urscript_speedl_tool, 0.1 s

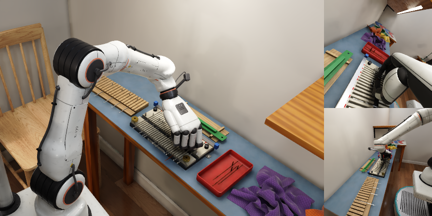R 160 913 930, 5 100 -7, 60 -9 -79, 2, tips 24 50 155, 26 84 156, 9 62 105, -14 57 94, -31 55 85. Base. Camera 936, 5 62 78, 100 -8 0

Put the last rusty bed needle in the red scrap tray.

speedl(in_tool([0.000, 0.000, 0.000, 0.00, 0.00, 0.00]), a=5)
rq_move(250)
set_thumb([-0.001, -0.010, -0.001])
set_index([0.000, 0.000, 0.000])
set_middle([0.000, 0.000, 0.000])
set_ring([0.000, 0.000, 0.000])
set_little([0.000, 0.000, 0.000])
set_base([0.000, 0.000, 0.00])
